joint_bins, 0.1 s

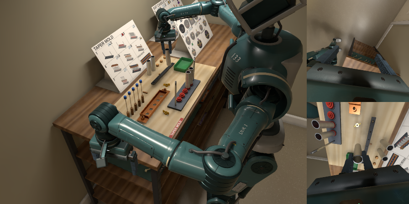R joints 100 64 -100 94 -84 94 -66, 454 -374 1054, -9 -1 -100, 99 9 -9, 26. L joints 105 72 -96 89 -86 98 -77, 451 449 1108, 0 0 -100, 100 -8 0, 110. Torso joints 469. Base. Camera 202 853 1742, 21 -73 -65, -97 -23 -5

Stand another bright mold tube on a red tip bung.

131 128 131 141 133 133 142 34 128 128 128 128 128 128 128 255 128 128 128 128
